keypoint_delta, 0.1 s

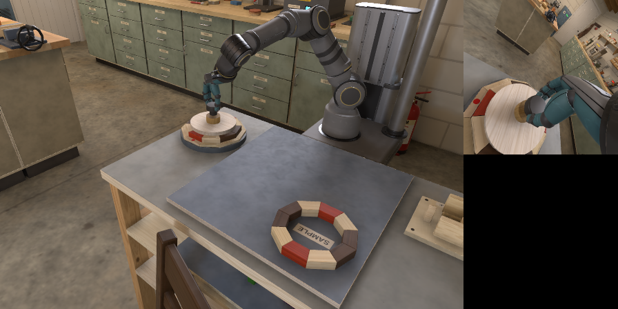R -53 427 928, -2 100 -2, -51 1 86, 35, tips 11 14 104, 17 61 105, 4 62 105. Base. Camera 535, 1 55 84, 100 -1 0

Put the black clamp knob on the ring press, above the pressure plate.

R502500500470501510528500496t503526493i499483495m500490497 B500500500
